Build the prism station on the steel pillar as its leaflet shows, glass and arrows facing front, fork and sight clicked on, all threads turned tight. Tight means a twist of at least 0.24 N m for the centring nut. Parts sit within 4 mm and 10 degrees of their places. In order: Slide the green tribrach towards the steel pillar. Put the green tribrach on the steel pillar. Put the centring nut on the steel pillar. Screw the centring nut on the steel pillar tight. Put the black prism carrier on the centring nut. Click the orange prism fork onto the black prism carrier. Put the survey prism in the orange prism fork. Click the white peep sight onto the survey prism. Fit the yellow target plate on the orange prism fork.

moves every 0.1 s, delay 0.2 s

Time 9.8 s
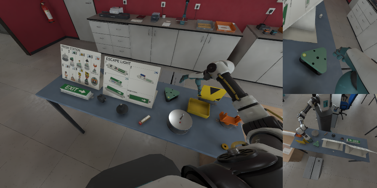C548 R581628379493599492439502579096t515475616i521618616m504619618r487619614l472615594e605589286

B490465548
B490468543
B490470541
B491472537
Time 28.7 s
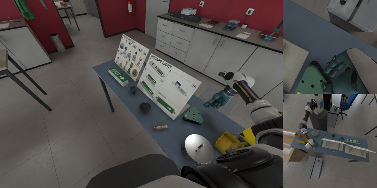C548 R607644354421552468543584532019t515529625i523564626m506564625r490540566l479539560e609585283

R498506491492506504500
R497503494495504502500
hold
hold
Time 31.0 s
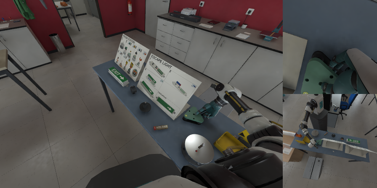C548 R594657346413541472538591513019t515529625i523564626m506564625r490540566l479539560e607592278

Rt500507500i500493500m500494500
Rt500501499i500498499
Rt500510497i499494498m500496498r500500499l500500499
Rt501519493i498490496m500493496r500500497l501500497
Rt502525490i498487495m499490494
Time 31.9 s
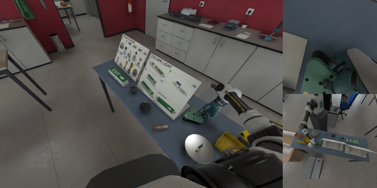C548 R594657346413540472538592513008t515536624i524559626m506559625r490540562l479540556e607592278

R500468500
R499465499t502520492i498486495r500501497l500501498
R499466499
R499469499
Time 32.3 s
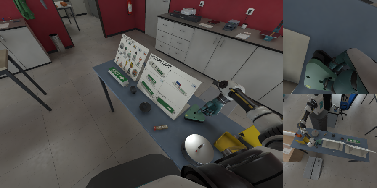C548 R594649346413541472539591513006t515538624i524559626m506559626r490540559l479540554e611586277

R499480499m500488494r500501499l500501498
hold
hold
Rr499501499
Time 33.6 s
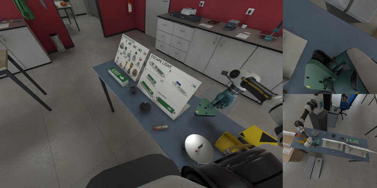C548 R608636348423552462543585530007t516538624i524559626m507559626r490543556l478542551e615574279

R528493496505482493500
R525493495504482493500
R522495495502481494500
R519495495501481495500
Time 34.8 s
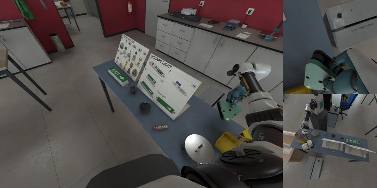C548 R636633345482569430521573565007t516538624i524559626m507559626r490543556l478542551e605583291

R495492507497480497500
R493492508497480497500
R491490510497481497500
R490489512497481496500
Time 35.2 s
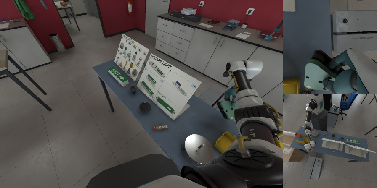C548 R637632348504567425505574567007t516538624i524559626m507559626r490543556l478542551e599586297

R489487514497481496500m499487493
R487486515498480496500
R485484517498480496500
R484482518498481496500
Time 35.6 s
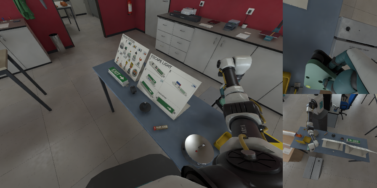C548 R635629354527563427491577563007t516538624i524559626m507559625r490543556l478542551e591588304

R483480519497481496500
R482479520497481495500
R480477521498481494500
R478473522499481494500
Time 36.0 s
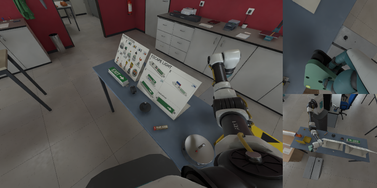C548 R630623362549559436479580557007t516538624i524559626m507559625r490543556l478542551e583588310

R476470522499481494500
R475469523498482493500
R474468523499482492500
R472464523500482492500
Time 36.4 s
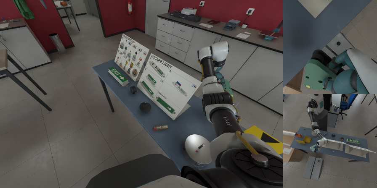C548 R623613372569553450471583548006t516537624i524559626m507559625r490543556l478542551e574588315

R470461522500482491500
R469459521500483491500
R472462518500485491500
R478468514500488493500
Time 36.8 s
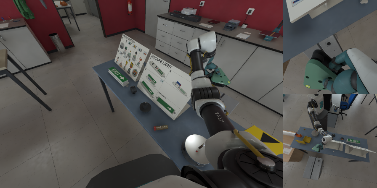C548 R613600383584544469469586540006t516538624i524559626m507559625r490543556l478542551e563585321

R485478509500492495500t504518493
hold
hold
hold
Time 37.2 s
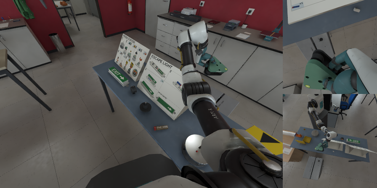C548 R605588390592536485471589535007t516537624i524559626m507559625r490543556l478542551e555582324

R499497498
R498497498500499499500
B501503496
B503508488
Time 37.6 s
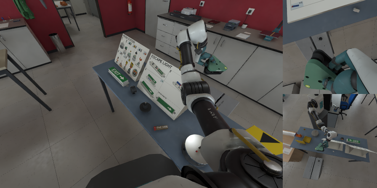C548 R605588391592535485471589535007t516537624i524559626m507559625r490543556l478542551e554582324

B506514479
B508520471
B510525463
B513530456
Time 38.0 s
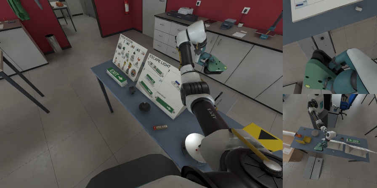C548 R604588391593535486471589534007t516537624i524559626m507559625r490543556l478542551e553582324

B515534449
B517538442
B520543435
B521546431
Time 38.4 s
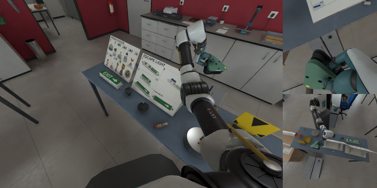C548 R604588391593535486471589534007t516537624i524559626m507559625r490543556l478542551e554582325

B522548427
B524551423
Rt502518493 B524552421
B525554418
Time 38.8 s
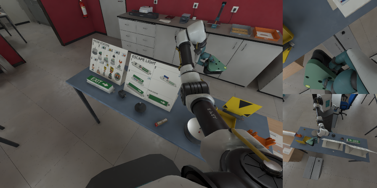C548 R604588391593535486471589534007t516537624i524559626m507559625r490543556l478542551e554582325

B526554417
B526554418
B525553419
B524551422
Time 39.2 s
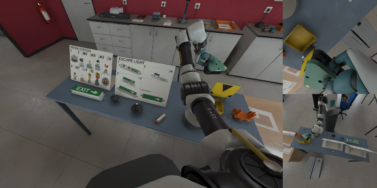C548 R604588391593535486471589534007t516537624i524559626m507559625r490543556l478542551e554582325

B523550424
B522548427
B520545432
Rm498486492 B518541438
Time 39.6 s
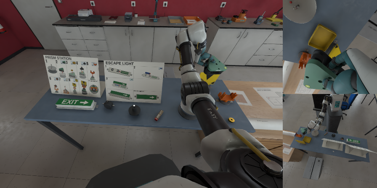C548 R605588391593535486471589534007t516537624i524559626m507559625r490543556l478542551e555582325

B516537445
B515533450
Rm500488493 B513529456
B510523465
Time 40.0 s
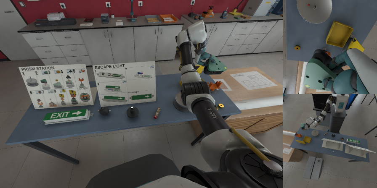C548 R605588391593535486471589534006t516537624i524559626m506559625r490543556l478542551e555582325

B507518474
B505512482
B502507490
hold
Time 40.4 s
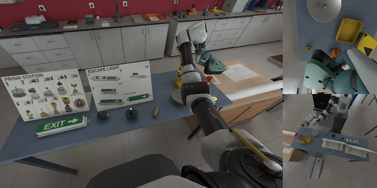C548 R605588391593535486471589534007t516537624i524559626m507559625r490543556l478542551e556582324

hold
hold
hold
hold
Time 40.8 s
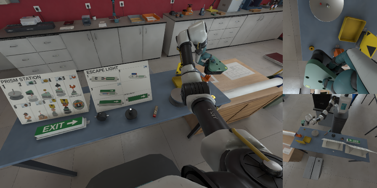C548 R605588391593535486471589534007t516537624i524559626m507559625r490543556l478542551e555582324

hold
hold
hold
hold
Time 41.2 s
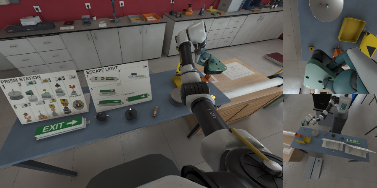C548 R604588391593535486471589534007t516537624i524559626m507559625r490543556l478542551e554582324

R489506498498499498500
R478516499496499496500
R465527498494498495500t502517494m498486493
R459532496492497494500
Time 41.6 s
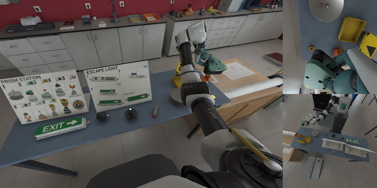C548 R604588391593534486472590534007t516537624i524559626m507559625r490543556l478542551e554583324

R455534494491496493500
R454533492490496493500
R453531489490496493500
R455529488490496494500
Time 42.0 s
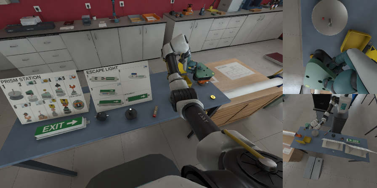C548 R589601390596526487478595523007t516537624i524559626m506559625r490543556l478542551e543590321

R463526489491496496500
R473523491493497497500
R486521495
R494520497
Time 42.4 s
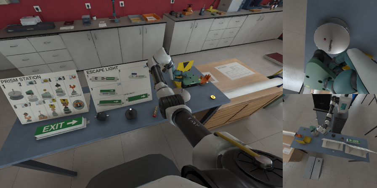C548 R572614387598517490484598508007t516537624i524559626m506558625r490543556l478542551e532596318

R499511498
hold
hold
hold
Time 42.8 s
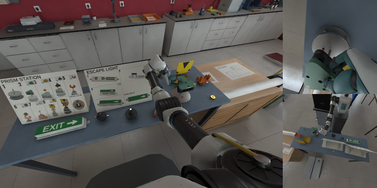C548 R568622386598515490485599505007t516537624i524559626m506558625r490543556l478542551e530598316

hold
R499502499497499500500
R499506500494498500500
R499508500
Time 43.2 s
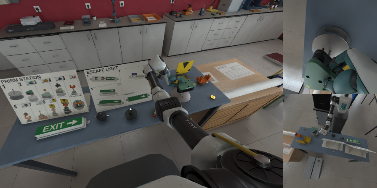C548 R568622386598516491485599505007t516537624i524559626m506558625r490543556l478542551e530598316

R498507499498499500500
R498506498
R499505498
R499502498
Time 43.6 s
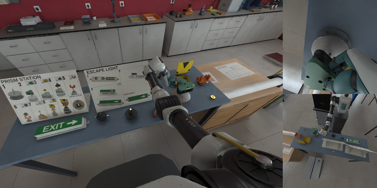C548 R568626386598516491484599500007t516537624i524559626m506558625r490543556l478542551e529596317

hold
hold
R500497498
hold
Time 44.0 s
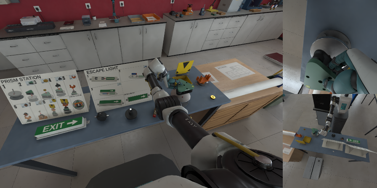C548 R568629386598516492484599499007t516537624i524559626m506558625r490543556l478542551e529596317

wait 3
R500496498
Rt501517494i497484494m500488493
hold
hold
R499505498
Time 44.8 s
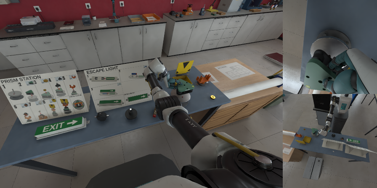C548 R568628386598516492484599499007t516537624i524559626m506558625r490543556l478542551e529596317

R499512498
R499517498500501499500
R499518498t502520493i498487494
R500522497499500500500t503523492i499490496m499492496
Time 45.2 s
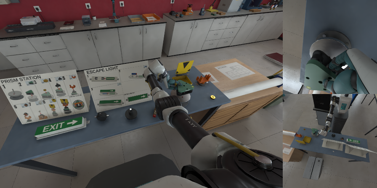C548 R568631387598515491484599500007t515536625i523557626m507558624r490543556l478542551e529596317

R501523498i499494497m499495497
R503523497499500503500t505533489m499498499
R505521496499501506500
R507520495499501509500t508538488
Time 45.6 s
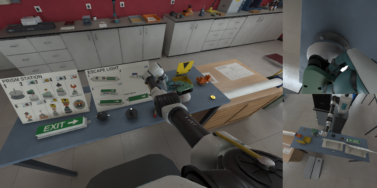C548 R568635388599513491487599501010t511524626i522547622m506550621r490543556l478542551e529593320

R509520495498500511500
R509519494498500509500
Rt508540490i501502501m500502501
Rt508535494i501505503m501505503r500500501l500500501
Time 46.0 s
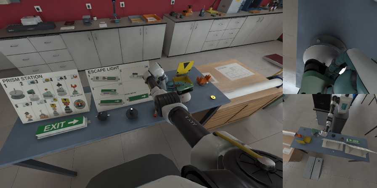C548 R568637389598520492481598502017t509516626i521546621m505549620r490543556l478542551e530593320

R509517495t508529496i501507503m501508504r500499502l501499502
Ri501505502r500499504l501499503
Rr500499504l501499503
R510511494498501504500r500499503l500499503
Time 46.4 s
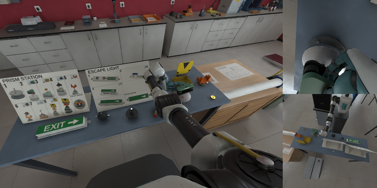C548 R568638389597522492478598502022t508512626i522550623m506549621r490543557l478541551e531594320

R510505494
R510499494
R510494494
R510491494
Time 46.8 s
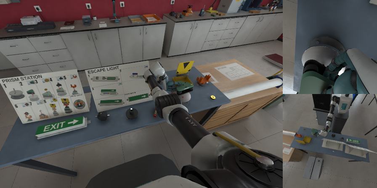C548 R567637389597523492477597502023t509514626i523552624m506552622r490541561l478540555e531595319

R508490494
R504489495r500500501
R501487497t503516496i500499500m500499500
R499488498t501513497i499495498m500497499r500500499
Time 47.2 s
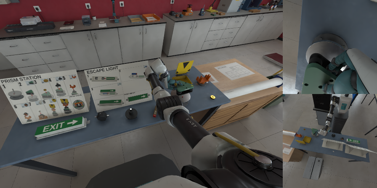C548 R568632387597524491476597501011t512529625i523554624m506556624r490541561l478540555e531596318

R498490498t501511497i498492497
Rt500509497i498489496m499493496l501501499
Rt500510497i498488496m499492496
Ri498487495m499491495r500501499l500501499
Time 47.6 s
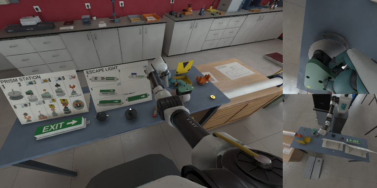C548 R568629386596525491475597500008t515537624i524560626m507560626r490541561l478540555e531597317

R498497498500500499500t500511496r500501498l500500499
R497498499500501495500t500512495i497486494m500490495l500500499
R497499499499501492500
R498501498499501493500t501514495i496485494m499489495r500500499l500500499
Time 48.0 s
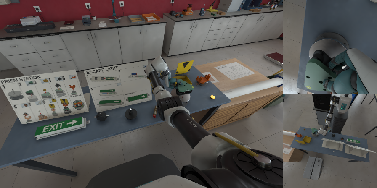C548 R568629386596525491475597501007t514537624i525559626m506559625r490542560l478541554e531597317

R499503497500501496500
R499504497500501497500t501516495i497484494m499488494r500501498l500501498
R499504498
R499504498t501518493i497484493m499488493
